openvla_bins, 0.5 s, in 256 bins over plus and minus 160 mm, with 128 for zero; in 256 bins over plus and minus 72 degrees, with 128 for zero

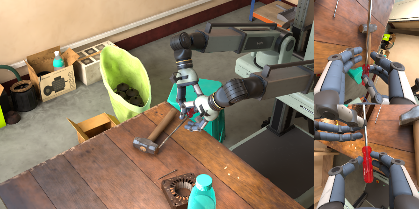R 127 16 1533, 18 98 3, -73 11 67, 17, tips 0 -16 145, 12 17 146, -12 19 146. L 101 55 1472, -56 40 73, -64 -77 -7, 18, tips 0 17 145, 12 -18 146, -12 -18 146. Camera 1112, 0 -79 -62

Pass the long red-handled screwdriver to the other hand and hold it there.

128 128 128 128 128 128 5 128 128 128 128 128 128 128 128 128 125 130 132 128 128 128 15 128 123 126 128 131 127 128 131 127
